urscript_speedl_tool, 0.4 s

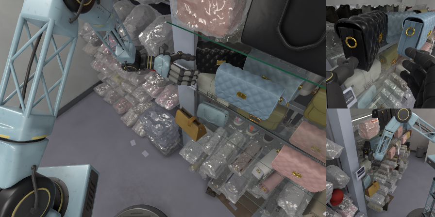R 54 647 710, 97 24 -2, -2 1 -100, 100, tips 0 -63 176, 30 61 178, 0 61 178, -30 61 178. Camera 1241, -10 80 60, 99 12 0

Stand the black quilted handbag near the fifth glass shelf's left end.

speedl(in_tool([0.019, -0.094, 0.028, -0.01, 0.00, 0.00]), a=5)
rq_move(87)
set_thumb([0.000, 0.000, 0.000])
set_index([0.000, 0.000, 0.000])
set_middle([0.000, 0.000, 0.000])
set_ring([0.000, 0.000, 0.000])
